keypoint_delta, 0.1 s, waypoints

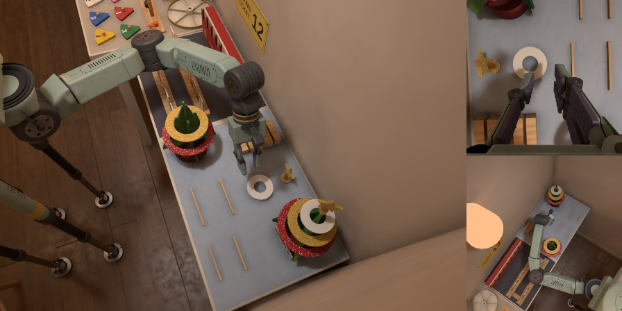R 76 740 354, 12 91 -40, -95 -2 -33, 29. Base. Camera 859, 4 89 45, 100 -4 0

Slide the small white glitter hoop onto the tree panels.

R549532505479499482484500506 B500500500
